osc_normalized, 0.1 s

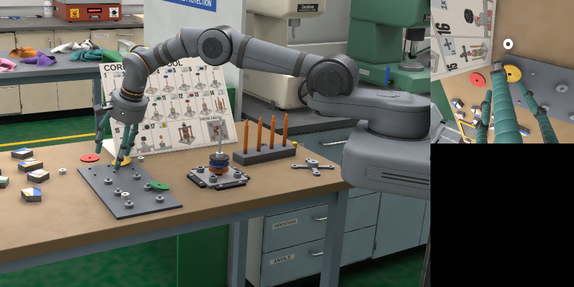R 823 -13 835, 33 -7 -94, -92 -23 -31, 83. Camera -2 1298 1401, 34 -88 -32, -93 -37 3

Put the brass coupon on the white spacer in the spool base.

[0.000, 0.001, 0.003, 0.000, 0.000, 0.000, 0.07]
